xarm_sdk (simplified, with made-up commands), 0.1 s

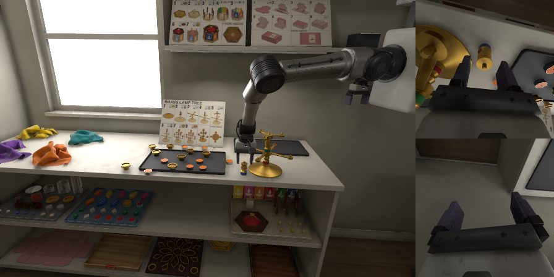R 453 -149 306, 0 0 -100, 1 100 0, 94. L 272 583 76, 0 0 -100, 27 96 0, 52. Base. Camera -707 966 570, 92 -19 -35, -19 -98 1
right.set_servo_cartesian([453.4, -148.9, 306.1, -179.9, -0.1, 179.5])
right.set_gripper_position(850)
left.set_servo_cartesian([271.6, 583.5, 76.4, -179.9, -0.1, 164.5])
left.set_gripper_position(474)
base.move(0.0, 0.0, 0.0)

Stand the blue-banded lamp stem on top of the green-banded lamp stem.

right.set_servo_cartesian([453.5, -148.9, 305.9, -179.9, -0.1, 179.5])
left.set_servo_cartesian([271.6, 583.4, 55.4, -179.9, -0.1, 164.5])
